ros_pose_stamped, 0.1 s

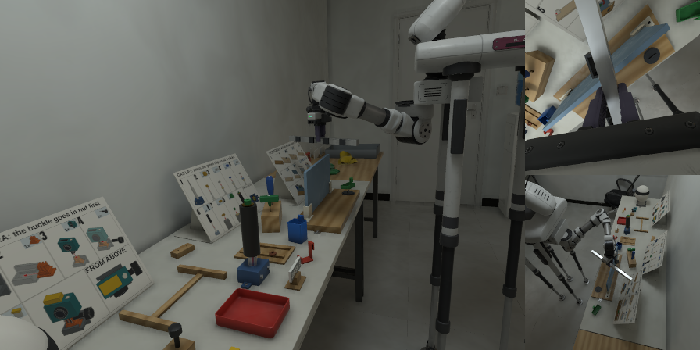R 622 -105 315, 0 0 -100, -48 -88 1, 19. Base. Camera 259 1381 517, 40 -89 -23, -92 -39 -7
pose: {position: {x: 0.6224, y: -0.1048, z: 0.3151}, orientation: {x: 0.968, y: -0.250, z: -0.002, w: 0.003}}
gripper: {position: 0.0186}
base: {forward: 0.0000, left: 0.0000, turn_left: 0.000}

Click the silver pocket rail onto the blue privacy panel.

pose: {position: {x: 0.6194, y: -0.0957, z: 0.3112}, orientation: {x: 0.993, y: -0.119, z: -0.001, w: 0.003}}
gripper: {position: 0.0000}
